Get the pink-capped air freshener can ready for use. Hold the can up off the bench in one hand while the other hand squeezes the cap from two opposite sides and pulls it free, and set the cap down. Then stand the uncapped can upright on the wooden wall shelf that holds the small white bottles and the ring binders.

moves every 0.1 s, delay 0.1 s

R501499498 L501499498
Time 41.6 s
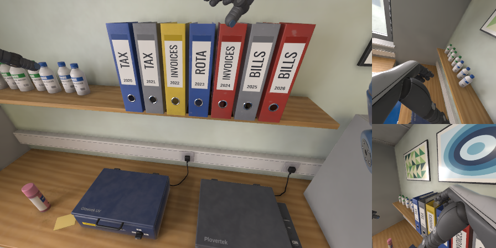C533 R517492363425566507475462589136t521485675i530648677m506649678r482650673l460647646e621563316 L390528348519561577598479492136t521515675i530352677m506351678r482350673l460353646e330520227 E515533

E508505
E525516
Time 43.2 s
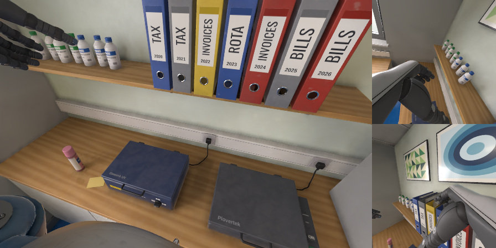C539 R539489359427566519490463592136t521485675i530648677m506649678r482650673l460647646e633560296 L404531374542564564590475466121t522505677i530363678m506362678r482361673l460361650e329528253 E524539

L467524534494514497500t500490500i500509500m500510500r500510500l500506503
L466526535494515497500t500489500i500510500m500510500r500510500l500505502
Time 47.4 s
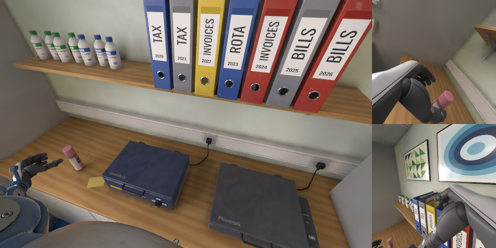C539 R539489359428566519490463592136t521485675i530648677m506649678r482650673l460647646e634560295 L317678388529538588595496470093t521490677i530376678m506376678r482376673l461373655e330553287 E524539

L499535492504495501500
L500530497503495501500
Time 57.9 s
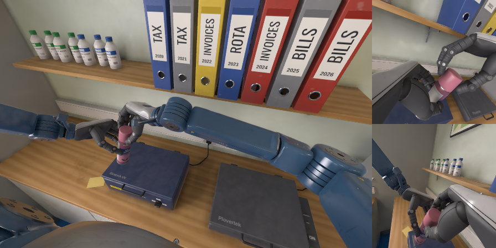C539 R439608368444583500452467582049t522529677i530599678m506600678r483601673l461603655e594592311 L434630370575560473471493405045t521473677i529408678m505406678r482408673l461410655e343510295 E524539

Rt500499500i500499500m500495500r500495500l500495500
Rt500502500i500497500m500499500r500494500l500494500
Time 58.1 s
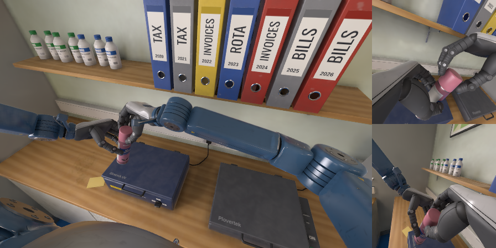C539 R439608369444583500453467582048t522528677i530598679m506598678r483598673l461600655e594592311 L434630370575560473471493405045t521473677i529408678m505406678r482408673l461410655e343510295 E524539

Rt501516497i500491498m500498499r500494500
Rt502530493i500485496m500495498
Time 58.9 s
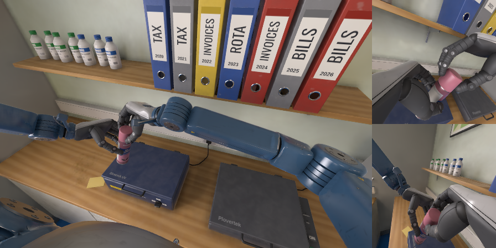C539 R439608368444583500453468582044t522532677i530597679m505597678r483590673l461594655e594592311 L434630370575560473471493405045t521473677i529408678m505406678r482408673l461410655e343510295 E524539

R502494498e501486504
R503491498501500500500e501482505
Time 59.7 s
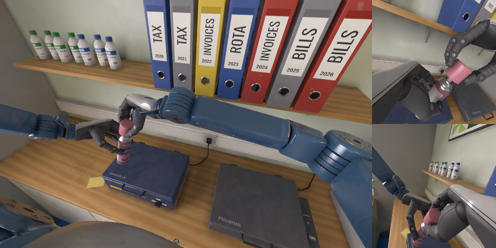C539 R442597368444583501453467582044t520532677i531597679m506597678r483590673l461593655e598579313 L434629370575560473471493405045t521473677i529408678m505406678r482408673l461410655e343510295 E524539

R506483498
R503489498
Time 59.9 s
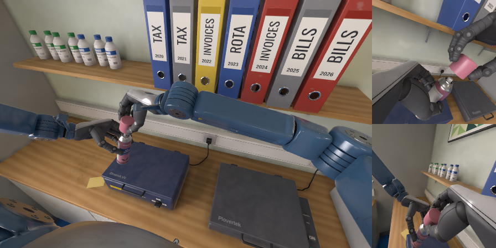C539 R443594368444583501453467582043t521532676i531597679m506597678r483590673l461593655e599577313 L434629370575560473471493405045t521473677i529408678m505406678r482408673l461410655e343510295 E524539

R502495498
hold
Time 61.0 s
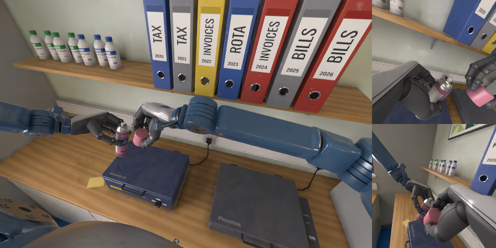C539 R459605357447585501451469582043t521533676i531597679m506598678r483590673l461593655e614582305 L431621377580558482482495402045t521473677i529408678m505406678r482408673l461410655e342507289 E524539

R537529470499499496500 L493472514502490497500
R537529470499498496500 L494470513501489497500
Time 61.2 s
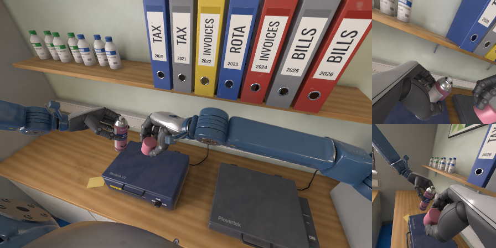C539 R467611352449586501451470582043t521533676i531597679m506597678r483590673l461593655e622585300 L430616381582556488488497401045t521473677i529408678m505406678r482408673l461410655e341507285 E524539

R538528470499498496500 L495470512501490496500
R539529470499499496500 L496469512502490496500
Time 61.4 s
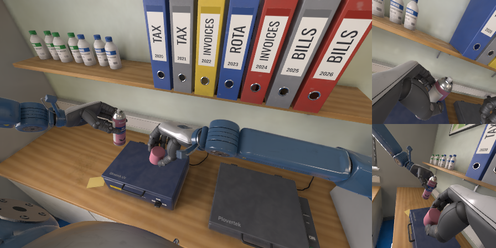C539 R476618344451587500449471581043t521533676i531597679m506598678r483590673l461593655e632589291 L428608385584554497498498400045t521473677i529408678m505406678r482408673l461410655e341505279 E524539

R538530472499499496500 L496469511502490497500
R535533473499498496500 L496469510502490497500
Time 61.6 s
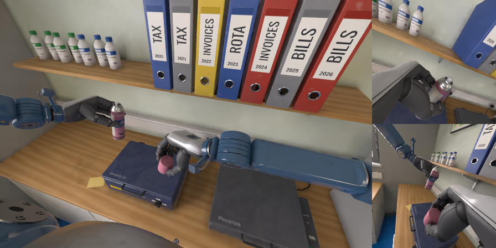C539 R484624339453588500448472581043t521533676i531597679m506597678r483590673l461593655e639592284 L427602389586551504505499400045t521473677i529408678m505406678r482408673l461410655e340506275 E524539

R532537475499498496500 L496469509502490496500
R528540478499499496500 L496470509501489496500
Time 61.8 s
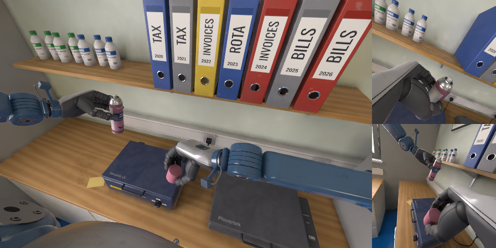C539 R490630335455589500447474581043t521533676i531597679m506597678r483590673l461593655e642592280 L426597391586550509510500401045t521473677i529408678m505406678r482408673l461410655e339506273 E524539

R520535484499499496500 L497474507501491497500
R513529489499499497500t505535490i498477493 L499479504501493498500
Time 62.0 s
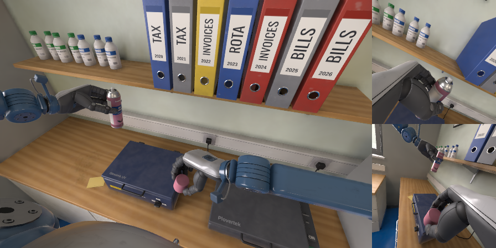C539 R497640330458591499446475580043t521533676i531597679m506597678r483590673l461593655e647597271 L425590395586547517520500402045t521473677i529408678m505406678r482408673l461410655e336510266 E524539

R510525492499499498500 L498483503501494498500
R509525493499500497500 L499484503501495498500
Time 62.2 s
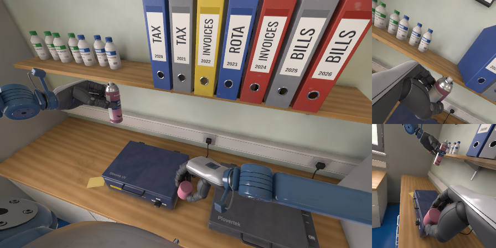C539 R499646328459591498445477580043t522532676i530597679m506597678r483590673l461593655e648599269 L425586396586546522524500403045t521473677i529408678m505406678r482408673l461410655e334515262 E524539

R506523495 L500484502501495498500
R504521496500499498500 L501485501501495498500
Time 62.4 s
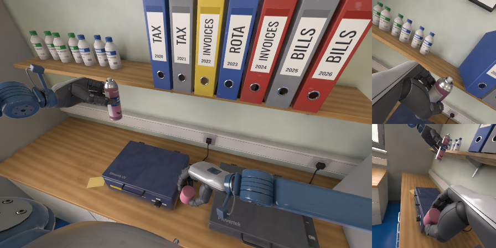C539 R501651327461592498445478580043t523532677i530597679m506597678r483590673l461593655e648601267 L424583397586545525528501404045t521473677i529408678m505406678r482408673l461410655e332521259 E524539

R503521496 L500485500501496498500
R503520496500500498500 L500485501501496499500
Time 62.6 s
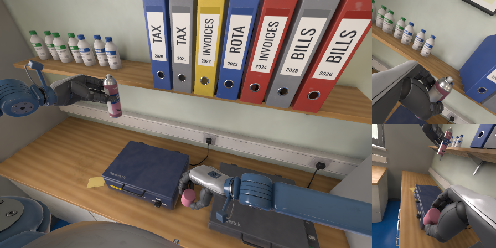C539 R501656327462592497443479580043t523532677i530597679m506597678r483590673l461593655e648603266 L424580398586543528531501405045t521473677i529408678m505406678r482408673l461410655e329529257 E524539

R503524497 L500484501501495499500e494528497
R501535499500500498500 L501477502502493497500e496528500
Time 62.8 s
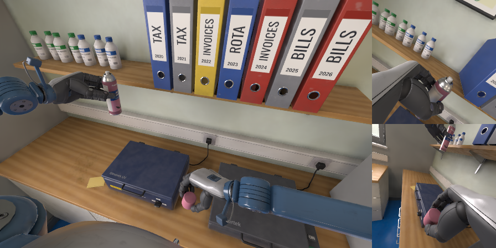C539 R502661326463593497443480580043t523532677i530597679m506597678r483590673l461593655e648605265 L424577399585543531534501406045t521473677i529408678m505406678r482408673l461410655e328536255 E524539

R498547500500499497500 L500472503502491497500t500462490m501511496r500507497
R497553501500499497500 L500469504502491497500
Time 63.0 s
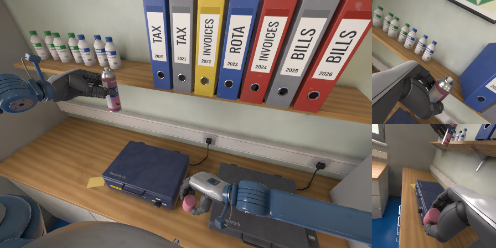C539 R502666326464593497443480580043t523532677i530597679m506597678r483590673l461593655e647607265 L424574400584541535538501407045t521473677i529408678m505406678r482408673l461410655e328538255 E524539

R496554502500500497500 L500471503501491497500
R496553502500500497500 L500473502501492497500
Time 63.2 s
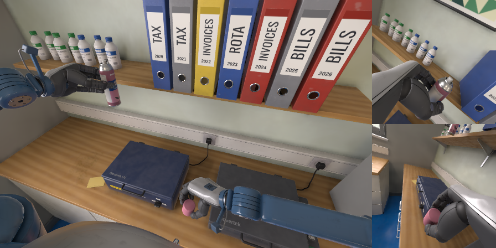C539 R501681327466594496442482579043t523532677i530597679m506597678r483590673l461593655e642615264 L424566402582539542545501411045t521473677i529408678m506406677r482408672l461410655e327546255 E524539

R495552502501500497500 L501475501501493497500
R496548502501500497500 L502477501501494498500
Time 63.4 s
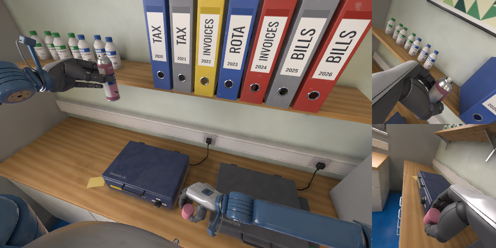C539 R500689328468595496441484579043t523532677i530597679m506597678r483590673l461593655e640617264 L423562403580537546550501413045t521473677i529408678m506406677r482408672l461410655e326547255 E524539

R497545501501500497500 L502479500502494498500
R498539501 L501481500502495498500
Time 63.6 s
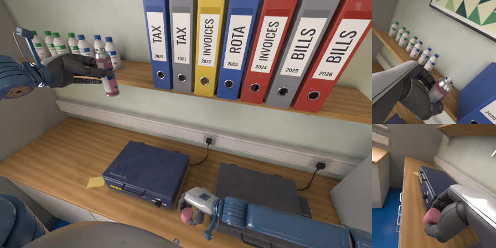C539 R499702329470595495440485579043t523532677i530597679m506597678r483590673l461593655e635624264 L423557404578536551555500416045t521473677i529408678m506406677r482408672l461410655e326550257 E524539

R498534501501500498500 L501483499501496498500
R499528500 L501485499500496498500
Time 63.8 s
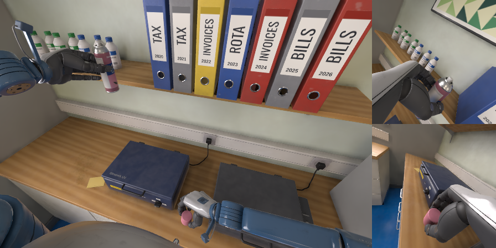C539 R499709329472596495440486579043t523532677i530597679m506597678r483590673l461593655e634626264 L423554404577534554557501418045t521473677i529408678m506406677r482408672l461410655e326551258 E524539

R499523499 L501487499501497499500
R500517498 L502489499501498499500
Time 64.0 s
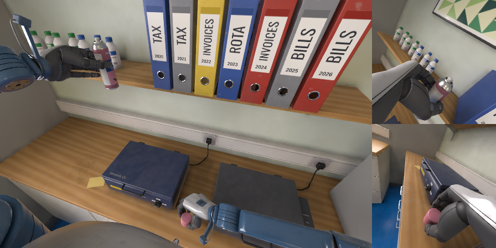C539 R499717329473596496440487579043t523532677i530597679m506597678r483590673l461593655e630630263 L423551405575533557560500420045t521473677i529408678m506406677r482408672l461410655e326551260 E524539

R501512499t503535490 L502491499501498499500
hold
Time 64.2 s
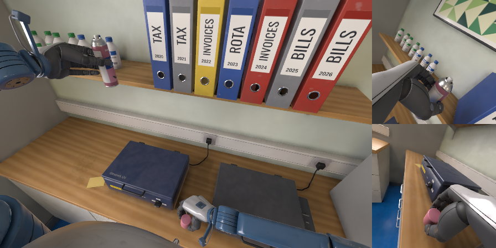C539 R498719329473596496440486579043t523532677i530597679m506597678r483590673l461593655e630631263 L423549405575533558561500421045t521473677i529408678m506406677r482408672l461410655e326551260 E524539

hold
R500498499
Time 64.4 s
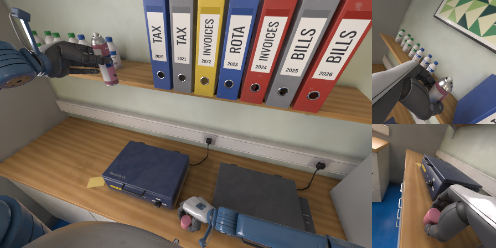C539 R499722329473596496440486579043t522532677i530597679m506597678r483590673l461593655e629632262 L423548405574532559562500421045t521473677i529408678m506406677r482408672l461410655e326552261 E524539

hold
hold
R501499499
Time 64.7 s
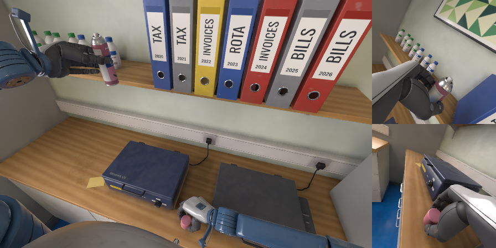C539 R498721329473596496440486579043t522532677i530597679m506597678r483590673l461593655e629632262 L423548405575532559562500421045t521473677i529408678m506406677r482408672l461410655e326552261 E524539

hold
R500499499
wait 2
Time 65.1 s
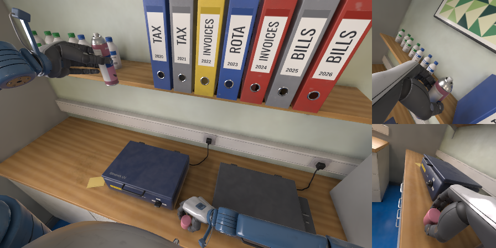C539 R498721330473596496440486579043t522532677i530597679m506597678r483590673l461593655e629632262 L423548405574532559562500421045t521473677i529408678m506406677r482408672l461410655e326552261 E524539

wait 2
R501501499
R501504499t502535490
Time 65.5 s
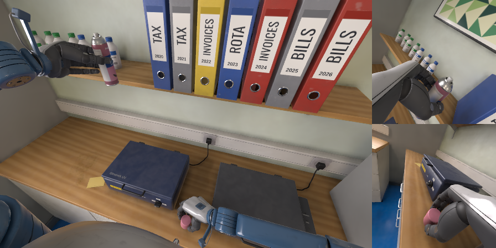C539 R498721330473596496440486579043t522532677i530597679m506597678r483590673l461593655e629632262 L423548405575532559562500421045t521473677i529408678m506406677r482408672l461410655e326552261 E524539

R500505498
R501499499
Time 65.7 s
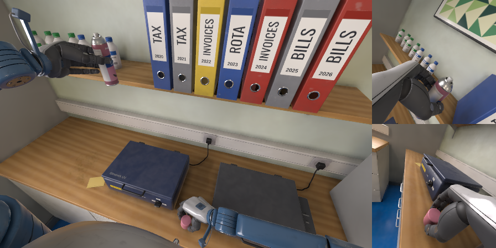C539 R498722330473596496440486579043t522532676i530597679m506597678r483590673l461593655e629632262 L423548405574532559562500421045t521473677i529408678m506406677r482408672l461410655e326552261 E524539

hold
hold
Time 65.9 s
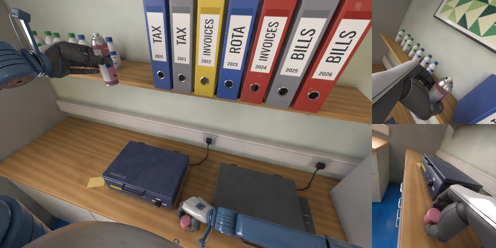C539 R498722330473596496440486579043t522532676i530597679m506597678r483590673l461593655e629632263 L423548405574532559562500421045t521473677i529408678m506406677r482408672l461410655e326552261 E524539

R500499498
hold
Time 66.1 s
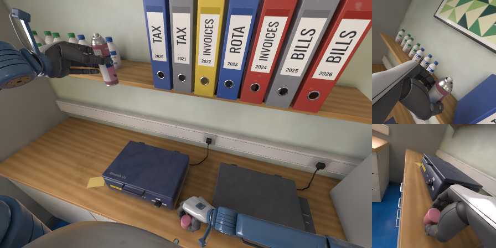C539 R498722330473596496440486579043t522532676i530597679m506597678r483590673l461593655e629632262 L423548405575532559562500421045t521473677i529408678m506406677r482408672l461410655e326552261 E524539

hold
R500499498t502530492i498480494m501490496 L503498504
Rt501513498i499492498m500496499 L505498511r501506498
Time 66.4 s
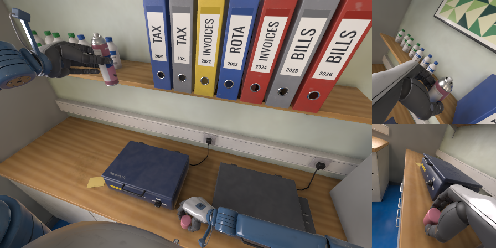C539 R498722330473596496440486579043t522532676i530597679m506597678r483590673l461593655e629632262 L423548405575532559562500421045t521473677i529408678m506406677r482408672l461410655e326552261 E524539

Rt500499500i501500500m500500501 L507498518
Ri501500500m500501500r500501500l500501500 L509498522
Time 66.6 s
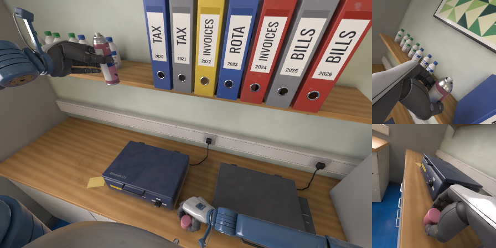C539 R498722330473596496440486579045t521531677i530597679m505598678r483590673l461593655e629632262 L425548409575532559562500421045t521473677i529408678m506406677r482408672l461410655e327552267 E524539

Ri500501500r500502500l500502500 L510498526
Rt500500499m500501500 L511498529
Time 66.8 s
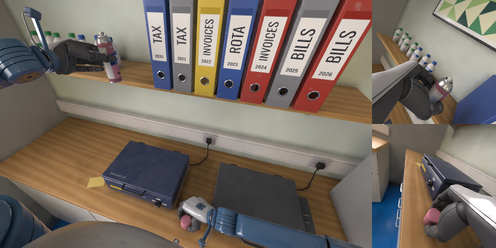C539 R498722330473596496440486579047t522530677i531598679m505599678r483590673l461594655e629632262 L426549414575532558562500421045t521473677i529408678m506406677r482408672l461410655e327552273 E524539

Rt500499500i499502500m500502500r500503500l500503500 L511498531
R501498498t500495500i500507500m500506500r500507500l500507500 L512497533
